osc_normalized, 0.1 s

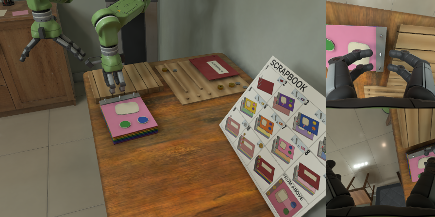R 551 -203 201, 0 0 -100, -7 100 0, 126, tips 18 -100 127, 18 103 129, -18 101 129, -18 -103 128. L 558 8 90, -1 1 -100, -91 -42 0, 32, tips 18 24 131, 18 -24 131, -18 -24 131, -18 24 131. Base. Camera 1448 226 654, -81 -3 -59, -4 100 0

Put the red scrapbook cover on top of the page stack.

[0.000, 0.000, 0.000, 0.000, 0.000, 0.000, -1.00, 0.000, 0.000, 0.000, 0.000, 0.000, 0.000, 0.000, 0.000, 0.000, 0.000, 0.000, 0.000, 0.000, 0.000, 0.000, 0.000, 0.000, 0.000, -0.65, 0.000, 0.179, -0.003, 0.000, -0.190, -0.003, 0.000, -0.190, -0.003, 0.000, 0.183, 0.002, 0.000, 0.000, 0.000]
